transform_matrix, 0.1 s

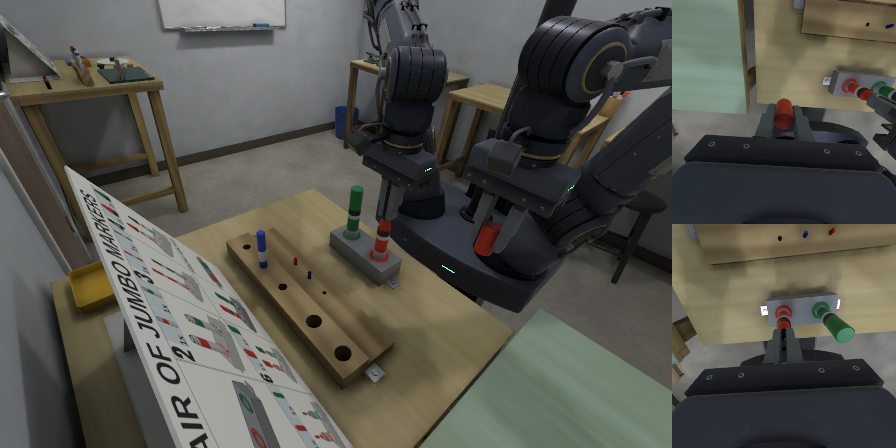R 393 5 146, 0 0 -100, -1 -100 0, 6. L 385 176 197, 0 0 -100, -1 -100 0, 24. Base. Camera 789 292 468, -55 -58 -60, -76 65 7
right matrix: 1.000 -0.007 -0.003 0.393 -0.007 -1.000 -0.001 0.005 -0.003 0.001 -1.000 0.146; gripper: 0.006
left matrix: 1.000 -0.008 0.002 0.385 -0.008 -1.000 -0.002 0.176 0.002 0.002 -1.000 0.197; gripper: 0.024
base: 0.000 0.000 0.000

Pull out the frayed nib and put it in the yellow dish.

right matrix: 1.000 -0.007 -0.002 0.394 -0.007 -1.000 0.000 0.005 -0.002 0.000 -1.000 0.147; gripper: 0.000
left matrix: 1.000 -0.008 0.002 0.385 -0.008 -1.000 -0.002 0.176 0.002 0.002 -1.000 0.196; gripper: 0.000
